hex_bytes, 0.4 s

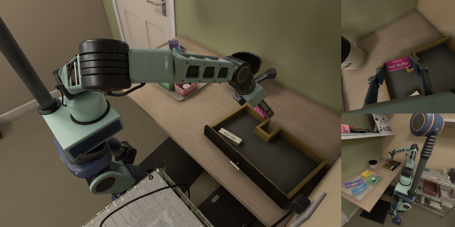R 300 589 560, 53 81 25, 43 0 -90, 73. Base. Camera 712, -5 73 68, 100 7 0

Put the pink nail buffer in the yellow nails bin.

7A73377B48557FC7947BF800800800
